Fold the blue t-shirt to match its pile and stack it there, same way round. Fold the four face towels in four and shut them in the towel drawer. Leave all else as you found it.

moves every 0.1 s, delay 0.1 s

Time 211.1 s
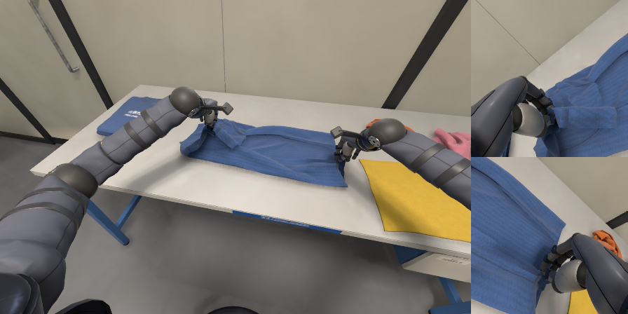C545 R594621369500600500520500598000t515546621i524555625m504556625r488551621l472553610e623573270 L482601393505597523481523405000t514455621i519443625m503445624r487450622l472447609e411585314 E512545

R502502512 L504507523504500499500
R503503512 L504510522504500499500
R504503511 L504513521504500500500
R503504511 L504514521504500500500
R503504511 L503516520503500499500
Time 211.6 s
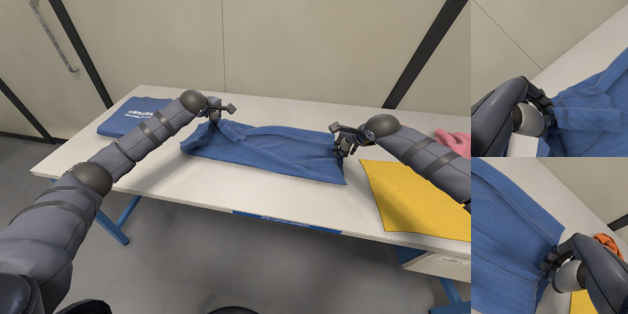C545 R596622375500600500520500598000t515546621i524555625m504556625r488551621l472553610e619573275 L484606406506595529481530407000t514455621i519443625m503445624r487450622l472447609e418587316 E512545

R502504510 L503516519503500499500
R503504510 L503517519504500499500
R503505511 L503517518504500499500
R503507510 L502518517503500499500
R503507509 L501519516503499500500
